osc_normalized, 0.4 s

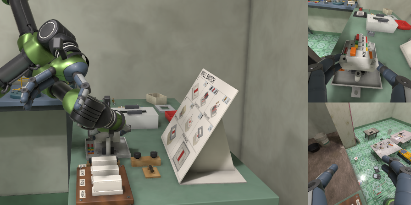R 504 -365 269, 0 -83 -56, -100 1 0, 104, tips 0 -61 145, 12 60 146, -12 60 146. L 497 51 75, -32 77 -55, 93 38 -1, 73, tips 0 43 145, 12 -47 146, -12 -47 146. Base. Camera 887 -1170 468, -19 96 -22, 98 20 2

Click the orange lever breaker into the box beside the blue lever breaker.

[0.000, 0.000, 0.000, 0.000, 0.000, 0.000, -0.66, 0.000, 0.000, 0.000, 0.000, 0.000, 0.000, 0.000, 0.000, 0.000, -0.007, 0.015, -0.038, 0.004, -0.026, 0.000, 0.08, 0.000, 0.000, 0.000, 0.000, 0.000, 0.000, 0.000, 0.000, 0.000, 0.000, 0.000, 0.000]
